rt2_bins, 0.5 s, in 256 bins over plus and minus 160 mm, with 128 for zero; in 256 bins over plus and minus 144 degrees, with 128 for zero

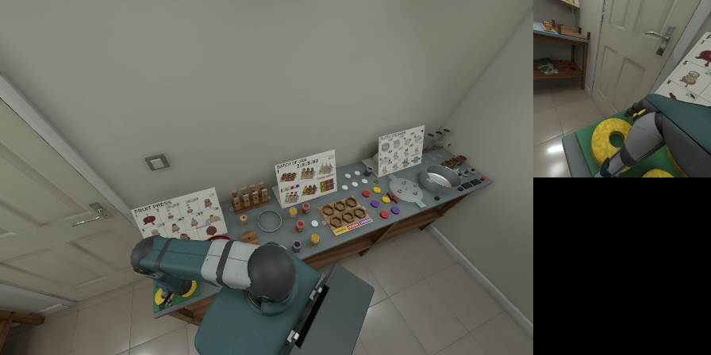R 506 242 33, 2 39 -92, 100 -4 1, 71, tips 16 -12 123, 15 106 124, 7 43 74. Base. Head -53 49. Camera -13 111 1124, 40 -53 -75, -80 -60 0

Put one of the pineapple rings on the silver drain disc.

0 127 128 122 128 128 128 88 127 131 129 128 120 130 128 128 128 128 128 128 128 128
